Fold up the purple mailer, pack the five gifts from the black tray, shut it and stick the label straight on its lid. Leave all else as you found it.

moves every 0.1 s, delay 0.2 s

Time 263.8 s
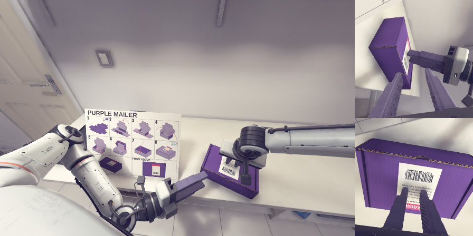C538 R559621323517593534410500545024e595517259 L525612302588513546508401513046e410573312 E526538

R493494488e499490497
R492493484
R490499480
R492505485
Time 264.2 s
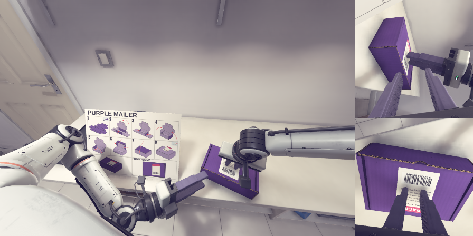C538 R558620320517593534410500545024e595516258 L525612302588513546508401513046e410573312 E526538

R496509493
R499508497
hold
hold
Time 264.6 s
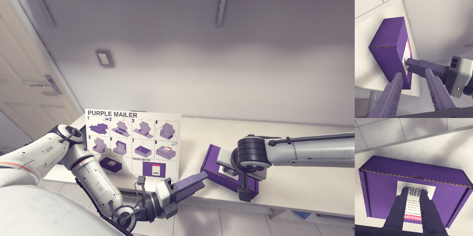C538 R555622314517593534410500544024e594515258 L525612302588513546508401513046e411573312 E526538

R502482503499500500527
R505460506499500500540e504476485
R511450509500500500540e507473480
R517451510500500500540e511478478
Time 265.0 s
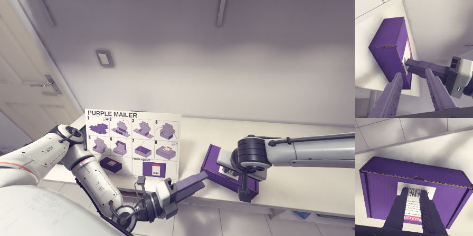C538 R555619315517593533410500545024e595514257 L525612302588513546508401513046e411573312 E526538

R521453510500500500540e512482478
R519457509500500500540e509485481
R511473506
hold
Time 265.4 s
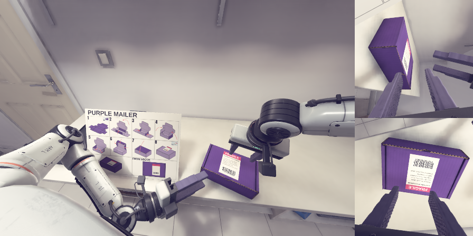C538 R562597319517593534410500544068e599503248 L525612302588513546508401513046e410573312 E526538

hold
hold
hold
hold
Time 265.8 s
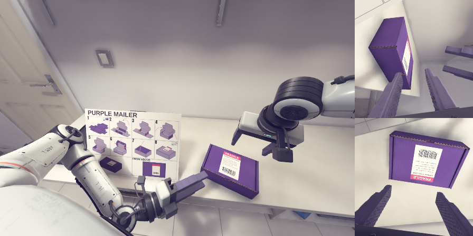C538 R565590320516593534410500544090e600501245 L525612302588513546508401513046e411573312 E526538

R500500500
hold
hold
hold
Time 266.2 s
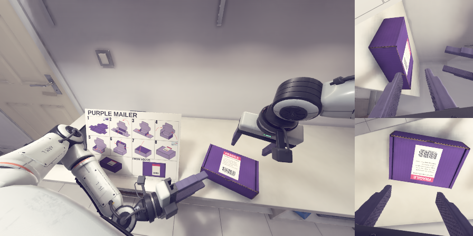C538 R565590320517593534410500544090e600501245 L525612302588513546508401513046e411573312 E526538

hold
hold
hold
